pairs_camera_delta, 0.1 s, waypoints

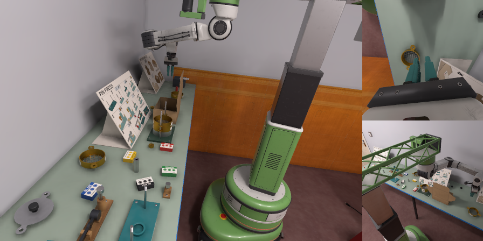R -83 -341 1554, -10 89 44, -98 -2 -17, 16. Base. Camera 586, 10 -89 -44

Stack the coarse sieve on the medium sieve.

position x=+9 y=-8 z=+41 rotation rx=-1.4 ry=+11.6 rz=+6.3 | base forward=+0 left=+0 turn_left=+0.0
